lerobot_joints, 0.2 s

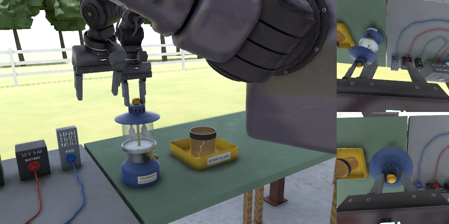R joints 117 7 -120 69 -75 34 167, 575 -57 274, 0 0 -100, 31 95 0, 45. L joints 126 47 -106 119 -69 4 143, 509 129 339, 44 -17 -88, 35 94 -1, 78. Torso joints 825. Base. Camera -53 536 452, 62 -75 -25, -78 -63 -4
{"right_j1.pos": 117.2, "right_j2.pos": 7.4, "right_j3.pos": -119.8, "right_j4.pos": 69.1, "right_j5.pos": -75.3, "right_j6.pos": 33.9, "right_j7.pos": 166.9, "right_grip.pos": 41, "left_j1.pos": 125.5, "left_j2.pos": 47.0, "left_j3.pos": -105.9, "left_j4.pos": 119.0, "left_j5.pos": -69.3, "left_j6.pos": 3.5, "left_j7.pos": 143.2, "left_grip.pos": 71, "t1.pos": 825.3, "forward.pos": 0.0, "left.pos": 0.0, "turn_left.pos": 0.0}

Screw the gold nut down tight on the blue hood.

{"right_j1.pos": 117.4, "right_j2.pos": 7.7, "right_j3.pos": -119.7, "right_j4.pos": 69.4, "right_j5.pos": -75.7, "right_j6.pos": 34.0, "right_j7.pos": 166.6, "right_grip.pos": 41, "left_j1.pos": 125.6, "left_j2.pos": 46.9, "left_j3.pos": -105.9, "left_j4.pos": 119.1, "left_j5.pos": -69.3, "left_j6.pos": 3.5, "left_j7.pos": 143.3, "left_grip.pos": 71, "t1.pos": 825.1, "forward.pos": 0.0, "left.pos": -0.1, "turn_left.pos": 0.0}
